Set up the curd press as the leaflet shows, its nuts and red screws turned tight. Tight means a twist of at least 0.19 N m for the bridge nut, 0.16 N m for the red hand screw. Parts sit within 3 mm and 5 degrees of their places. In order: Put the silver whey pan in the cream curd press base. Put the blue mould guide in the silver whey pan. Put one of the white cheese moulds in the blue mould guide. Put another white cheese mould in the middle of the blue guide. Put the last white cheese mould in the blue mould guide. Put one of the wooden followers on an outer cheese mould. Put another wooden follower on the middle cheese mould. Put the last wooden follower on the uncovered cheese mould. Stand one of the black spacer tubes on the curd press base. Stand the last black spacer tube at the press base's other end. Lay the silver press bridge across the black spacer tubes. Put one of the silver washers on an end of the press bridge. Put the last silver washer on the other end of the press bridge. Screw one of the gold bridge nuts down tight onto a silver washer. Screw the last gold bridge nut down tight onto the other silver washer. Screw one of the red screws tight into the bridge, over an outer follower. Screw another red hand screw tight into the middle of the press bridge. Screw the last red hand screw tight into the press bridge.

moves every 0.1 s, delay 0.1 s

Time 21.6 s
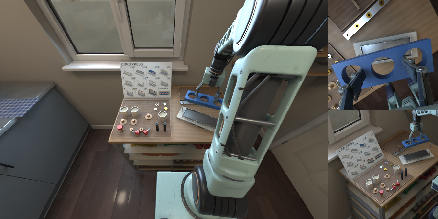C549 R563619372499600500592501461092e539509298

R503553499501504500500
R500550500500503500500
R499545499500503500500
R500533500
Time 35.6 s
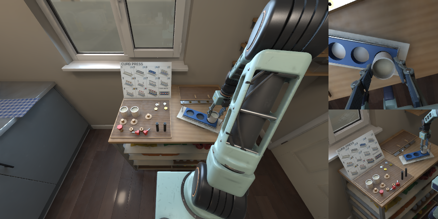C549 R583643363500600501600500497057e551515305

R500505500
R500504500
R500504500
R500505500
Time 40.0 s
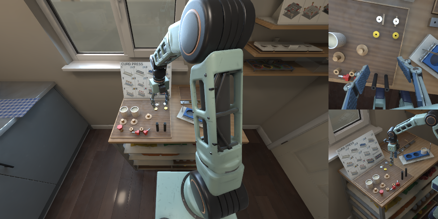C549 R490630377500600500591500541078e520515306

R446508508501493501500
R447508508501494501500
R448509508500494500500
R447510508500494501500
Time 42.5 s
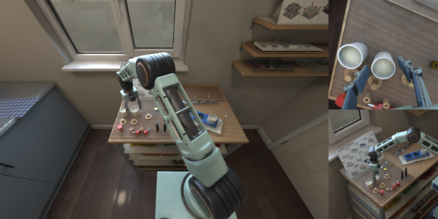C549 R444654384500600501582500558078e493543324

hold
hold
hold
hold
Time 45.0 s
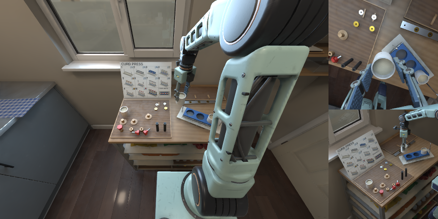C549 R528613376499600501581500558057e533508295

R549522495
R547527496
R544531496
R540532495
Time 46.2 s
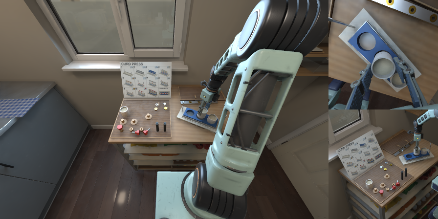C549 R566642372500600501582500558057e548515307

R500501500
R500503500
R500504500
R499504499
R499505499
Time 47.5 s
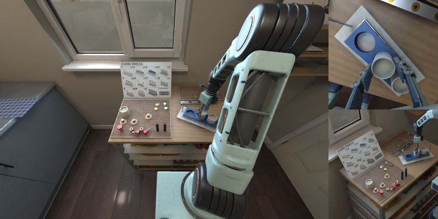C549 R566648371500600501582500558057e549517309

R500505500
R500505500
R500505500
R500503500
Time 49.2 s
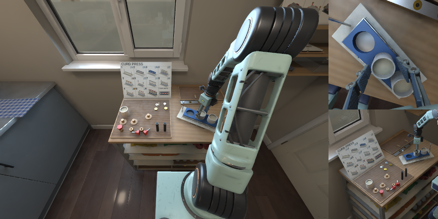C549 R566650371500600501582500558072e549518311

R498472500
R489462501
R477461502500500500506
R463467504
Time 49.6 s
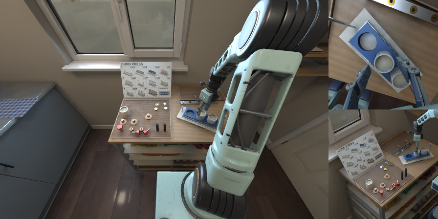C549 R564640372500600501582499558072e547514306

R454476504
R449484505
R448488506
R446490505
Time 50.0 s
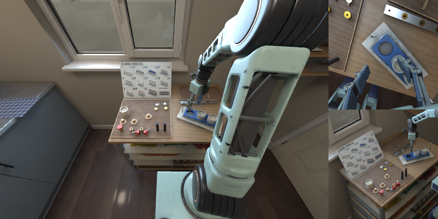C549 R545629373500600501582499558078e539510300

R446491505
R446491505
R446492505
R446492505
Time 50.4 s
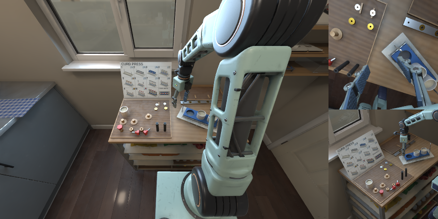C549 R522624376500600501582499558078e532510300

R447492505
R447492505
R447492505
R445493505
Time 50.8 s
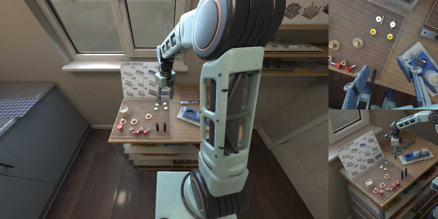C549 R499621378500600501582499558078e524512303

R445494505
R445498505
R446502505
R447507505
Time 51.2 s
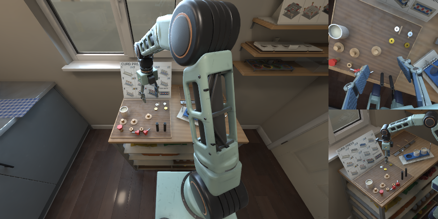C549 R475618380500600500582499558078e514517308

R447511505
R447516505
R449519504
R451523504
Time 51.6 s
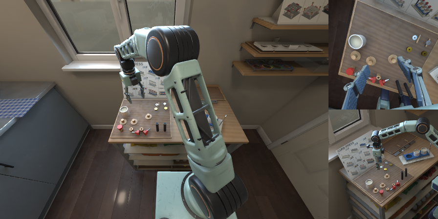C549 R452623382500600500582500558078e502527315

R452526504
R457527505
R462526504
R476523503
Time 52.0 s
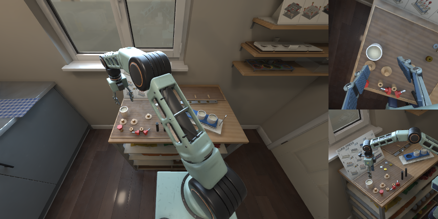C549 R431633383501600500582500558078e488543320

R488519502
R497510501
hold
hold
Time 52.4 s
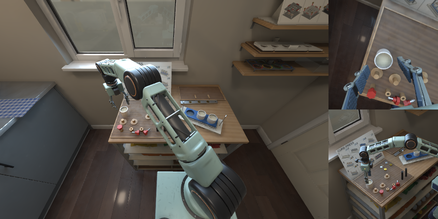C549 R424641384500600500582500558078e483551322

hold
R500509501
R500518501
R500523501
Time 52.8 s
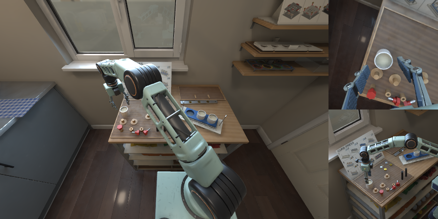C549 R424642384500600501582500558078e483551322

R500522501
R501521500
R500517500
R500509500
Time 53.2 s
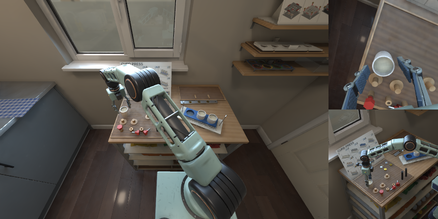C549 R424652384500600500582500558078e482555324

hold
hold
R500500500500500500471
R500500500
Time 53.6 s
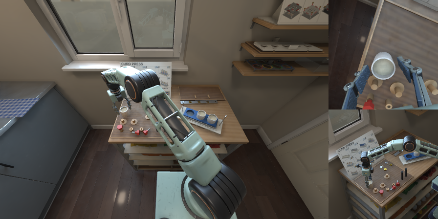C549 R424654384500600501582500558078e482556324

hold
hold
hold
hold
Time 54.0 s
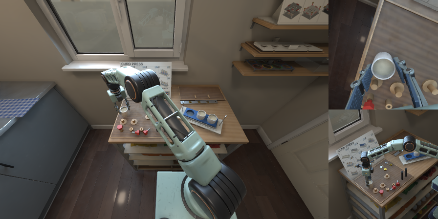C549 R424654384500600501582500558057e482556324

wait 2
R507491500
R517482499
R532477499
R544478498
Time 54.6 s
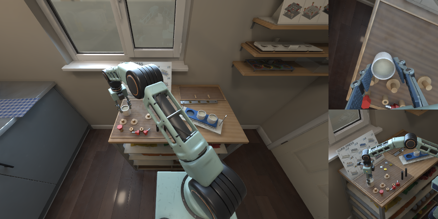C549 R429650384500600501581500558057e485551323

R549479499
R550479499
R549480498
R550480498
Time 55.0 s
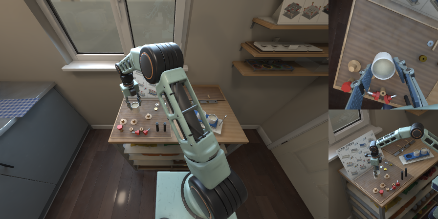C549 R450641384499600501582500558057e498535320

R551479499
R550479499
R550479498
R549480498
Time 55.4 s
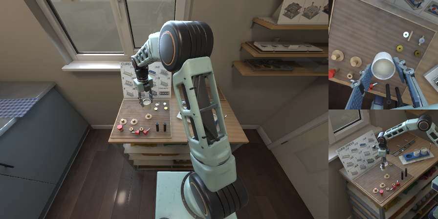C549 R472632383499600501582500558057e510524315

R550480499
R549480499
R549480499
R550479498
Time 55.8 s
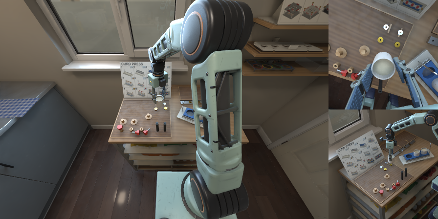C549 R494623382499600501582500558057e521516309

R550479499
R549480499
R549481499
R551481498
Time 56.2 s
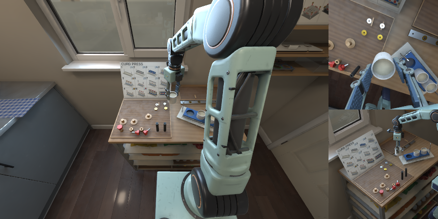C549 R515615382500600501582500558057e530511302

R551486498
R551495499
R548510499
R542526499
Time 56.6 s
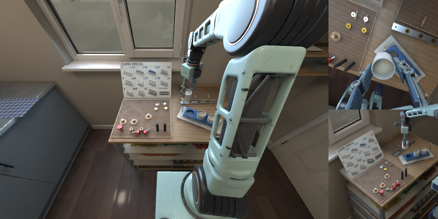C549 R538611381500600501582500558057e536509298

R528539499
R516547499
R507548500
R502544500
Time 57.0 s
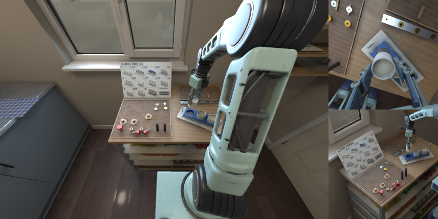C549 R549629381500600500582500558057e541513304

R500533500
R499521499
R499509499
R500503500
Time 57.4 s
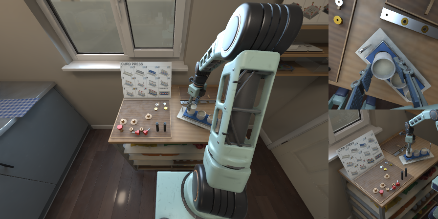C549 R549642381500600501582500558057e542517311

hold
R500499500
hold
hold
R500501499
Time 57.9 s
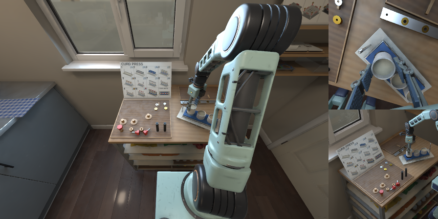C549 R549642381500600501582499558057e542518311

R500503499
R500504499
R499505499
R499505499
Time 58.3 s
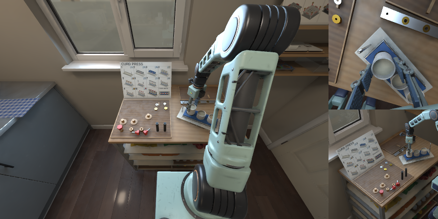C549 R549644380500600501582499558057e542518312

R500504499
R500504500
R500504500
R500505500
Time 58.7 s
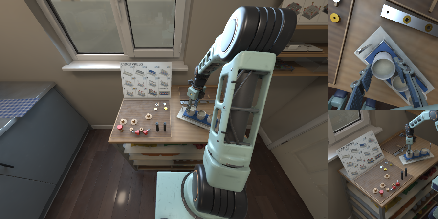C549 R549645380500600501582500558057e542519313

R500505500
R500504500
R500504500
R500505500
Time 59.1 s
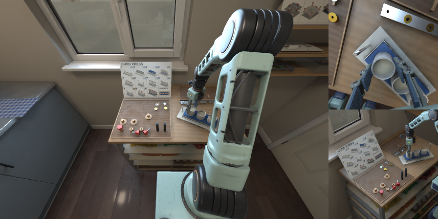C549 R549647380500600501582499558057e543519314

R500505500
R500505500
R500504500
R500503500
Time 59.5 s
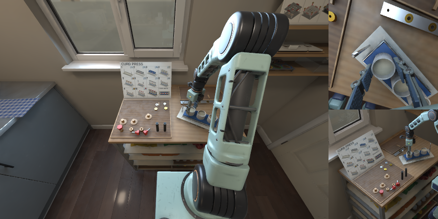C549 R549650380500600501582499558057e543520315

hold
R500500500
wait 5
R500500500500500500515
hold
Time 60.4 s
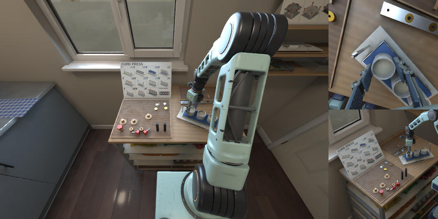C549 R549650380500600501582499558057e543521315

hold
hold
hold
hold
R499486500
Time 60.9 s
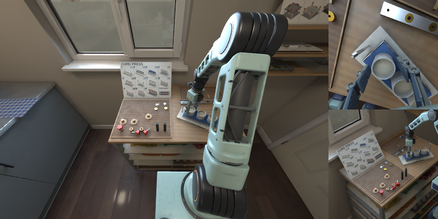C549 R549650380500600501582499558072e543521315

R496472499
R486461499
R474457499
R466458499
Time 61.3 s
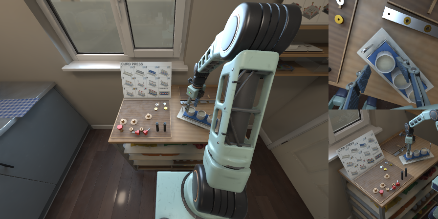C549 R546640380500600501582499558072e541516310

R461461498500500500468
R457469498
R452476498
R448489498
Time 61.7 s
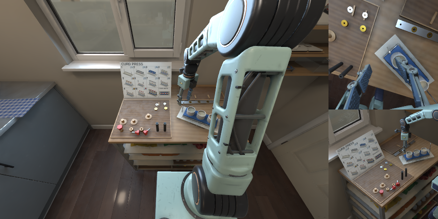C549 R529623379500600502582499558062e534511302

R446501497
R446513498
R448520498
R451524498
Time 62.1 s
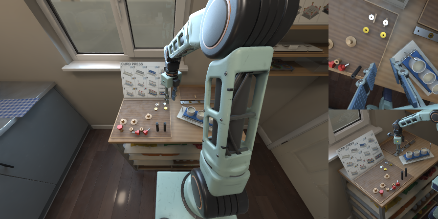C549 R506622378500600501582499558040e527512303

R452527497
R454529498
R455531498
R459531498
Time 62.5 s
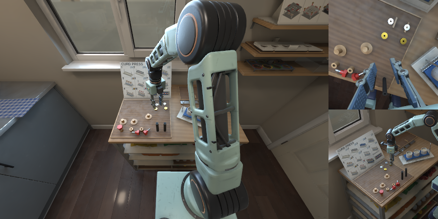C549 R485634377500600501582499558040e518517310

R464529498
R476525498
R488520500
R497511500
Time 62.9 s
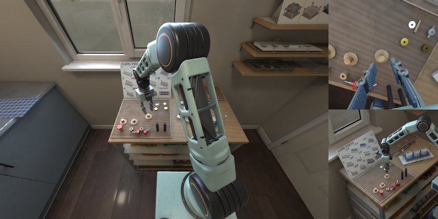C549 R470646376501600501582499558040e509525316

hold
hold
hold
hold
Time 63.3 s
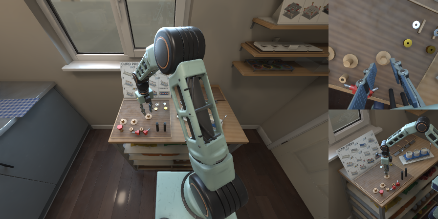C549 R469649376500600501582499558040e508526317

R500510501
R500521502
R500524502
R500520501
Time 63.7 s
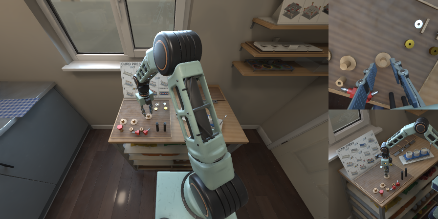C549 R470655377500600501582500558040e507529319

R500511500
R500503500
hold
R500500499500500500471
hold
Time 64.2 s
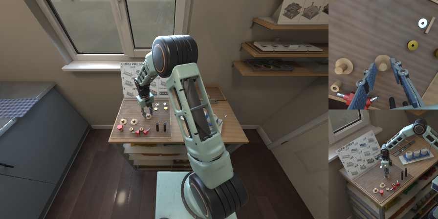C549 R469659377500600501582499558040e506531321

R500500500
hold
hold
hold
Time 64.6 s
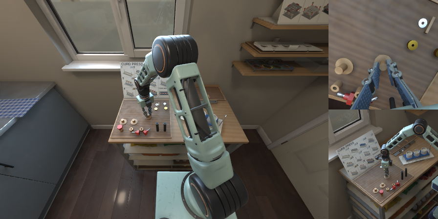C549 R469659377500600501582499558019e506531321

hold
hold
R507491499
R516482498
R530478496
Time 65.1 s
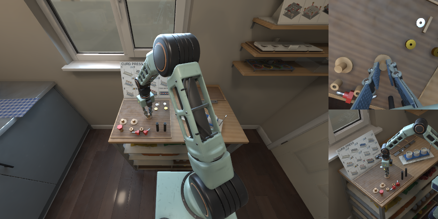C549 R472657376500600501582499558019e507530320

R542480495
R548480495
R549480494
R549481494
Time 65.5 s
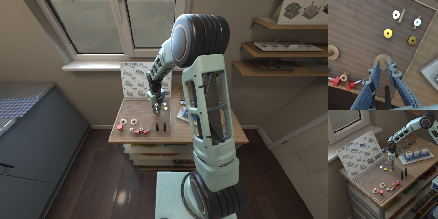C549 R489648375499600502582500558019e517521314

R549481494
R549482494
R549483494
R549484494
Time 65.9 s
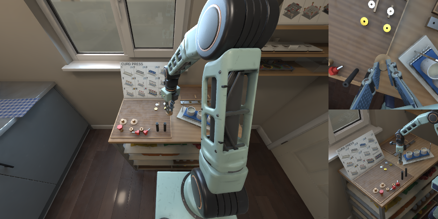C549 R511640372500600501582500558019e528514307

R549484495
R549485495
R550486494
R551489493
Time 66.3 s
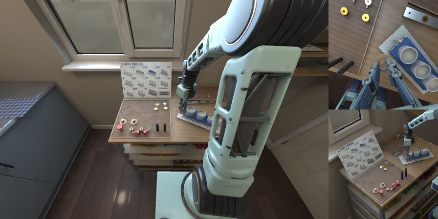C549 R533633369500600501582499558019e536510299

R551492494
R552495494
R552498494
R552501494
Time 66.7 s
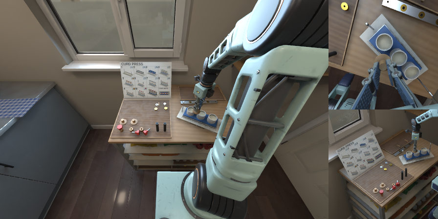C549 R556629366500600501582500558019e543508295

R551504494
R548507495500500500500
R542509495
R529512496
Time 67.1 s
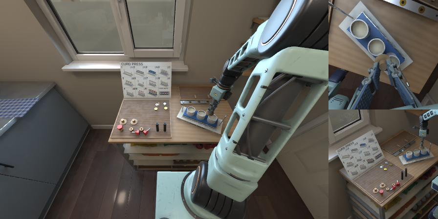C549 R577632364499600501582500558019e550510297

R513513498
R503508500
R500503500
hold
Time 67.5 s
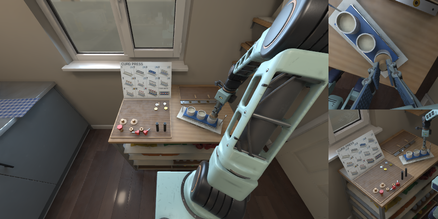C549 R583636363500600501582500558019e554512299

hold
hold
R500502500
R500504500
R500505499
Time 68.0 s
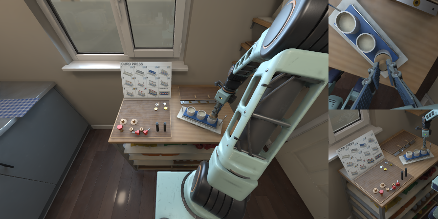C549 R583636363500600501582500558019e554512299

R500505499
R500505499
R500505499
R500506500
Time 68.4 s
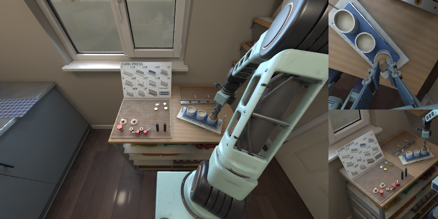C549 R583639363500600501582499558019e555513300

R500506500
R500505500
R500505500
R500505500
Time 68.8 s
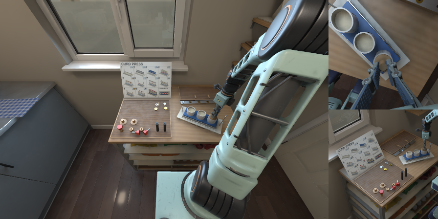C549 R583641363500600501582499558019e556514301

R500505500
R500505500
R500505500
hold
